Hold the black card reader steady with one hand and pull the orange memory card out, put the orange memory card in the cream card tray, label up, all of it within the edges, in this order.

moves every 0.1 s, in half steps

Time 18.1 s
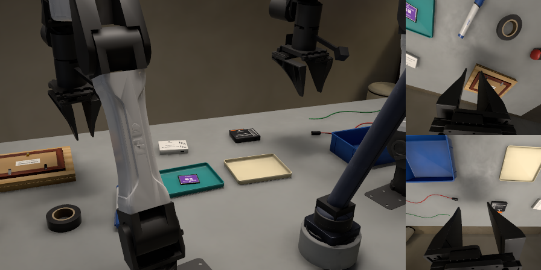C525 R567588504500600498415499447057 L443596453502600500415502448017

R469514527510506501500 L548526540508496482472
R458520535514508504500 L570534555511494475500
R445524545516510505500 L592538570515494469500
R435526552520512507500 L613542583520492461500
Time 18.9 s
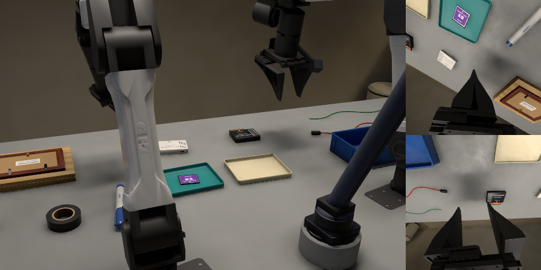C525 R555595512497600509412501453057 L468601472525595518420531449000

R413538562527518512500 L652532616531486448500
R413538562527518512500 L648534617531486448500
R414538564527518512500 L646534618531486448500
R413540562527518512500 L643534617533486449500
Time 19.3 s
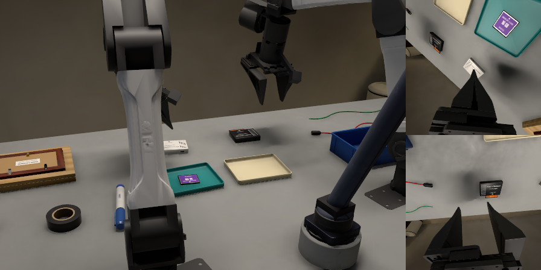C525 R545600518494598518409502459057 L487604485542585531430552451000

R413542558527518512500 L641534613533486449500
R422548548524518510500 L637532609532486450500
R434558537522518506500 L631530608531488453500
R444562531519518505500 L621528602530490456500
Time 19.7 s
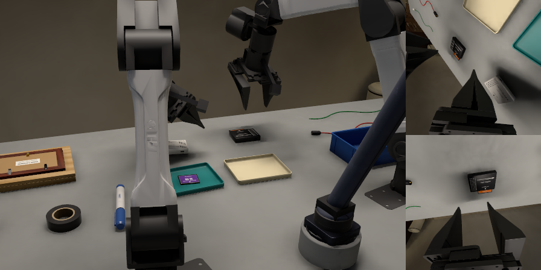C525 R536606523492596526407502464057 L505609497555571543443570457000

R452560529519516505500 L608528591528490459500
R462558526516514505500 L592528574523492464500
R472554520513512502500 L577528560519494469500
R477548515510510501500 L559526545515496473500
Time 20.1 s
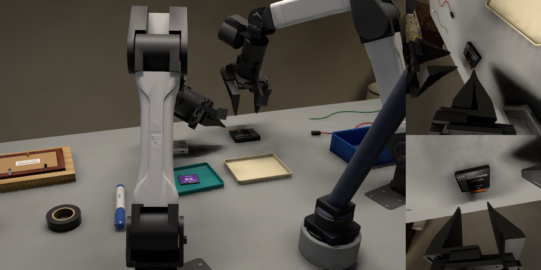C525 R531612525490594533405501469057 L517612507562558552455581463000

R484540512509508500500 L544522533512496480500
R488532507 L531518519507498484500
hold
hold
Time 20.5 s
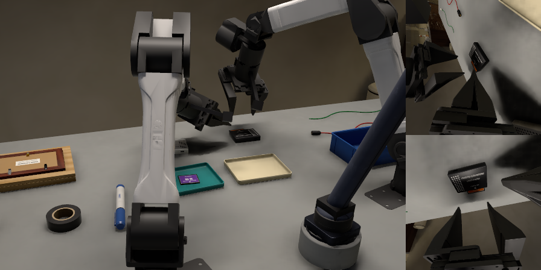C525 R529613527489593536404500471057 L520612511564552557460586467000

hold
R499524498500504496500 L515522494
R490520499497502499500 L521524509496500497500
R481520499492500502500 L528528526498496501500
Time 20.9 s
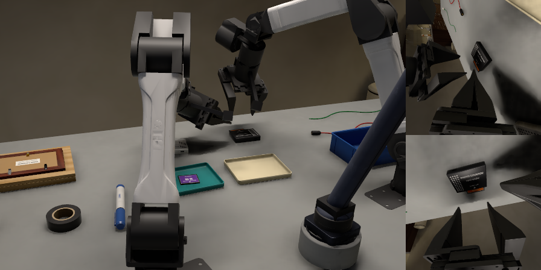C525 R529613527490593536404500471057 L520612512564551558461586468000

R473530506491500505500 L534546529
R470542512490498506500 L536564528497496499500
R478558510488498502500 L529566518496498497500
R489570501487496498500 L520568503494498497500
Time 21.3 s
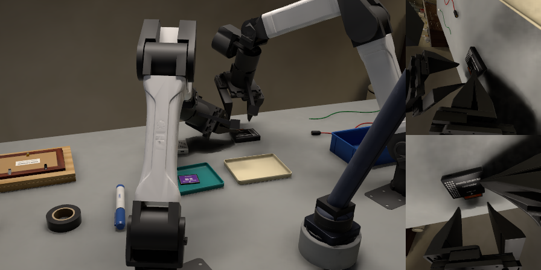C525 R527618527490594532404499471057 L525620513565552556461585466000

R495570496489498497500 L508572489488498500500
R497560495 L499580478481496504500
R496550493 L491606459471494509500
R498542492 L483640441459492516500
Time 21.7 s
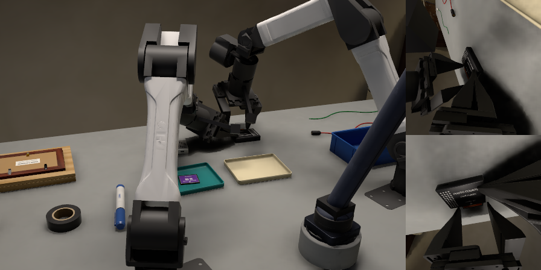C525 R527624527490595530404499470057 L525622514565552556461586466000

R498536492 L474672421445490521500
L470700405435488527500
L468704401432488526500
hold
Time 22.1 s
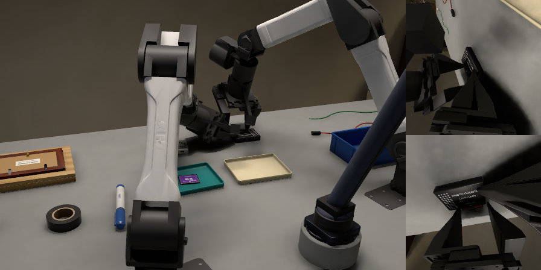C525 R526625527490595530405499470057 L525623513564552556461585465000

L468702401
hold
R505522493 L467706397432490529500
R510504494496498497500 L458736372421488535500
R517484493497498499483 L449766347409486542500
R517480493 L449774339405486544500
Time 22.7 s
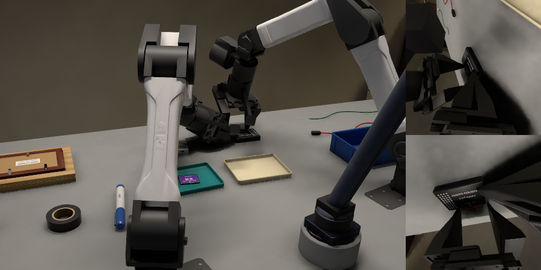C525 R526625527489595530405499470055 L525623513564553556461585464000

R513480499500498500500 L446780331402486546500
R494482533508500507496 L441806301390486553500
R474484572520504512500 L434830276379486558500
R462478604531508519500 L432836268376488560500
R452468632543512524500 L432834263376488560500
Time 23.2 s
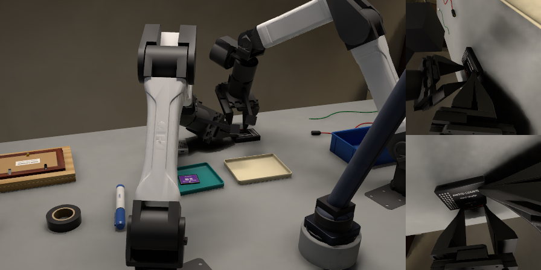C525 R527625528490595530404499470042 L525626512564554554461584462000

R447458656552514531500
R440448676561518535500 L432826263377488562500
R435442687564520537500
R503500496499500498500 L500500500500500500500
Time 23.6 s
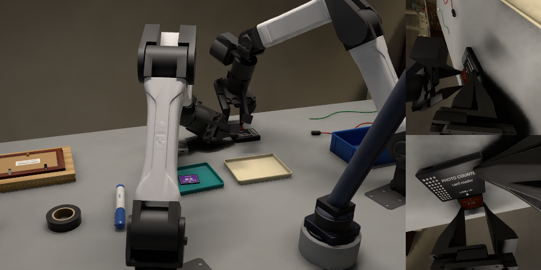C525 R523623539485590542404496474042 L525626512564554554461584462000

R516506450
hold
hold
hold
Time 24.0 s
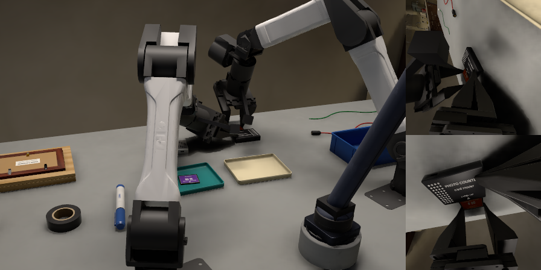C525 R525625531489593535405499470042 L525622514565551556463586466000

L499528489
L497518495495498503500
L497506499498498501500
L498504501
hold
hold
R509502483492500498500
R503500494497500499500
R502500499500500500500
R500500500
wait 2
R498502501 L494544485488496507500
R496504505 L488580470475494512500
R497510506496498497500 L484610454466492517500
R500514512494496497500 L478634441457490522500
R497516523 L479638438
R494516533 L479638438456492520500
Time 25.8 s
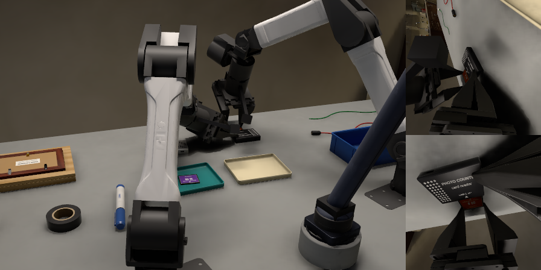C525 R524625533489593534405499470042 L525622514565551556462586466000

R496508546
R497498552
R498494542
hold
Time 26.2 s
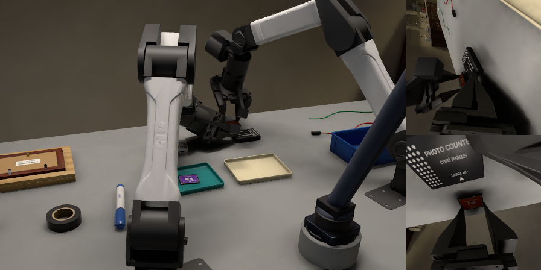C525 R522623541488593535404499470042 L525622514565551556462586465000

hold
hold
R504496495498496501490 L483612450463492516512
R503476501505498509500 L489590460471494514500
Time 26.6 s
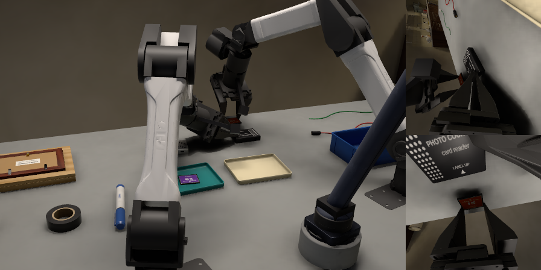C525 R523622541488593534405499470042 L526621514566549557463587467011

R513460499509498509500 L490574466476494511500
R530446492513500507500 L490554474482496508500
R540426473513502507500 L492510486490496506500
R542410456517504509500 L492468498498498505500
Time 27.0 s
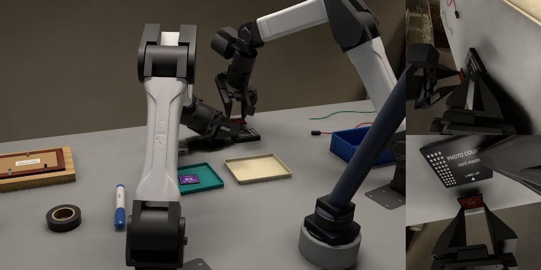C525 R527620537488593535405499470042 L526620514566549557463587468011

R543408430 L476444495498496513500
R547418405514504508500 L455426486497496523500
R543436373511504503500 L429410471495496532500
R540456350507502501500 L406398459496498539540
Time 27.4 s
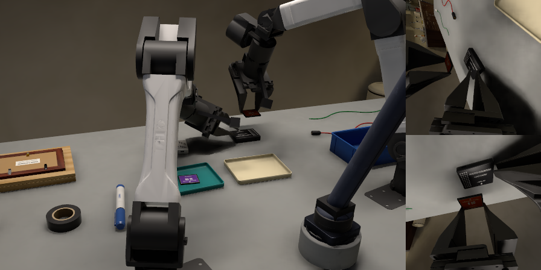C525 R534609524485591539405498469042 L522616511562556555458583463013

R529472339506504499500 L382398449496498541540
R523484336506506499500 L372412434492498543540
R513498346507510501500 L374430419486500545529
R504508360509512504500 L383446405481502545500
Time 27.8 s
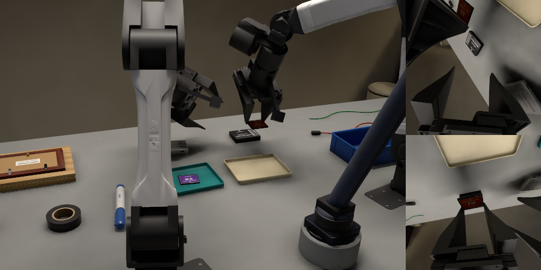C525 R535607500483590540406498465042 L506604505551566555446575461075

R497524380510514506500 L397456406480504541500
R494538400 L408460414482504538500
R495554422509516504500 L426462434487504530500
R496566443508514502500 L443468452492504523500
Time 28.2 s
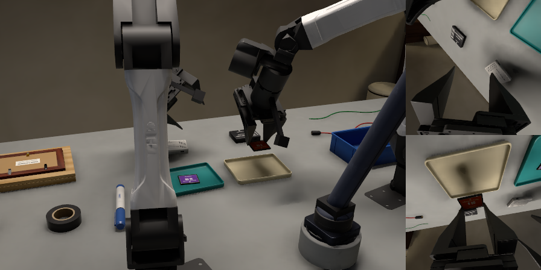C525 R535613483484589542406499466042 L494601495541577549436562455075

R497568465508514502500 L462472469496504518500
R496566481 L476476481
R499558494
R496542500
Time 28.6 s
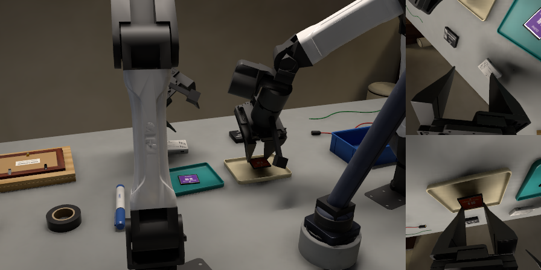C525 R535621479486589543405500469042 L492601491539581544433558454075

R495526503506506503500
hold
hold
hold
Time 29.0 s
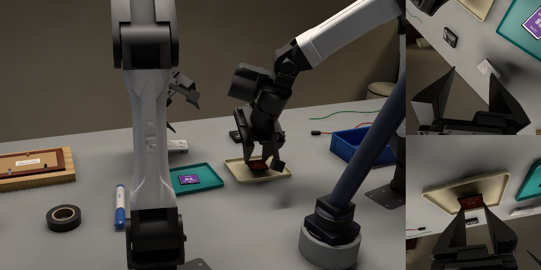C525 R534622479485588544405498470042 L492601491539581544433558454075

R502522503
R504530503503502496500
R505534502
R507534501503502496510
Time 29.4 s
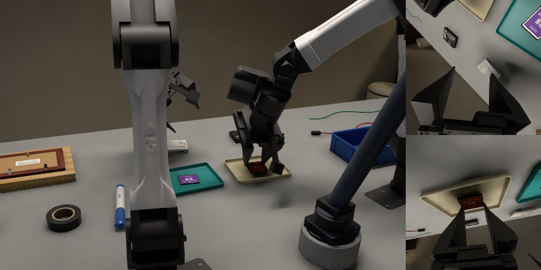C525 R534624479485588544405499470043 L492601491539581544433558454075

R505528502503502496508
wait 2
R502510503502502499500
R498480505504500503500
R495444507503500505500
R500404504500498504500
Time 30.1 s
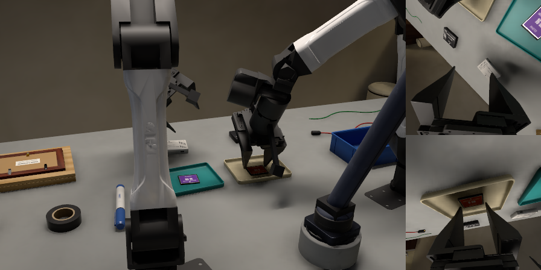C525 R534624479486588544405499470050 L492601491539581544433558454075

R506366503497498506525
R517346502
R537354500
R557390500
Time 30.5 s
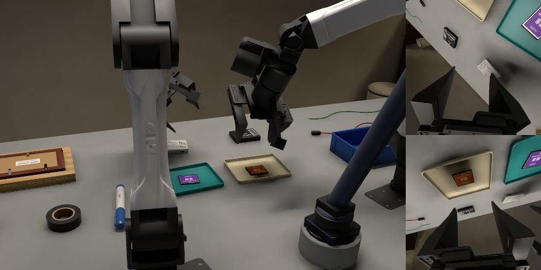C525 R533606480479587545405493470075 L492601491539581544433558454075

R565430498
R555460497
R537478497
hold
